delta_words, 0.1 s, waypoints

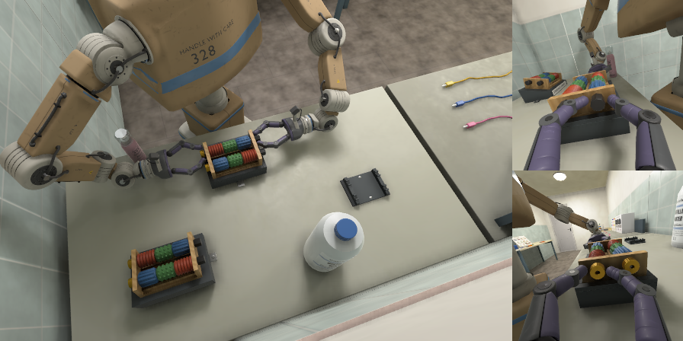R -181 808 458, 95 0 31, 30 18 -94, 28, tips 0 -24 146, 0 21 146. L 8 806 521, -95 0 -31, -31 18 94, 28, tips 0 23 146, 0 -22 147. Base. Camera 882, 0 90 45, 100 0 0

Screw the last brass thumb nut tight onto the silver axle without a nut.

R down 1 tipnear 15 tipright 5 open 2t500499500i500503500 L right 0 tipaway 15 tipleft 5 open 3t500501500i500498500 B500500500
